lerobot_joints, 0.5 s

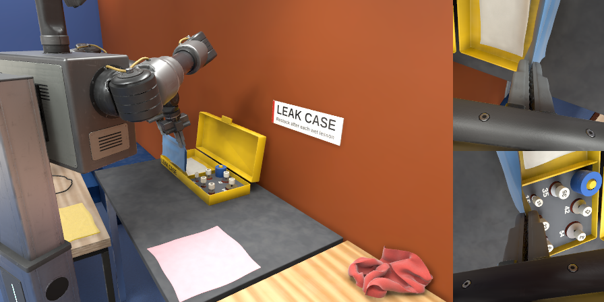R joints 105 -10 -119 88 -67 3 124, 535 2 995, 24 -12 -96, 86 -43 26, 2. L joints 98 26 -111 89 -61 -1 37, 626 188 996, 24 -12 -96, -86 43 -27, 2. Torso joints 810. Base. Camera -450 -830 1427, 80 50 -34, 53 -85 1
{"right_j1.pos": 105.3, "right_j2.pos": -9.7, "right_j3.pos": -119.1, "right_j4.pos": 88.3, "right_j5.pos": -67.4, "right_j6.pos": 3.3, "right_j7.pos": 123.7, "right_grip.pos": 2, "left_j1.pos": 98.3, "left_j2.pos": 26.2, "left_j3.pos": -110.8, "left_j4.pos": 88.7, "left_j5.pos": -60.7, "left_j6.pos": -1.4, "left_j7.pos": 36.7, "left_grip.pos": 2, "t1.pos": 809.5, "forward.pos": 0.0, "left.pos": 0.0, "turn_left.pos": 0.0}

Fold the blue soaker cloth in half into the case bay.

{"right_j1.pos": 102.3, "right_j2.pos": -15.8, "right_j3.pos": -125.6, "right_j4.pos": 67.3, "right_j5.pos": -65.7, "right_j6.pos": 4.1, "right_j7.pos": 110.9, "right_grip.pos": 0, "left_j1.pos": 94.8, "left_j2.pos": 22.5, "left_j3.pos": -110.8, "left_j4.pos": 69.7, "left_j5.pos": -52.7, "left_j6.pos": 1.5, "left_j7.pos": 23.8, "left_grip.pos": 0, "t1.pos": 809.5, "forward.pos": 0.0, "left.pos": 0.0, "turn_left.pos": 0.0}
